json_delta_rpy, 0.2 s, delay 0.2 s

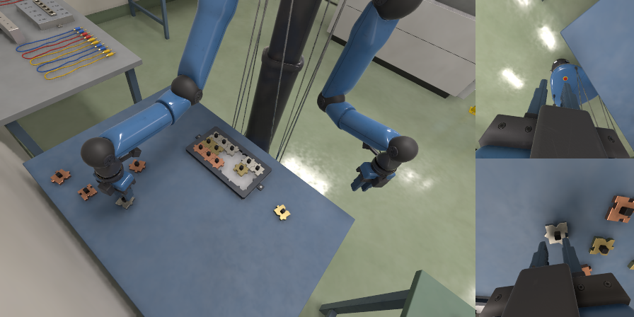R 551 -407 60, -1 1 -100, -18 -98 0, 28. L 328 364 88, 0 0 -100, 24 -97 0, 28. Base. Camera 834 -70 791, -58 -2 -81, -20 97 12

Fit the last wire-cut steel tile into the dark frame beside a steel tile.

{"right": {"position": {"x": 0.3, "y": -0.4, "z": -0.3}}}
